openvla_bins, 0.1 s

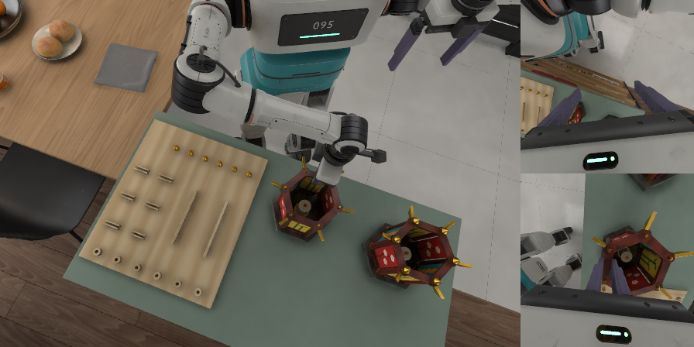R 160 9 825, -5 32 94, -35 88 -32, 17. L 392 -275 742, -5 33 94, 99 -13 10, 128. Base. Camera 1772, 5 -33 -94

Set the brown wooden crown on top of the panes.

128 128 129 128 129 128 66 128 128 128 128 128 128 255 128 128 128
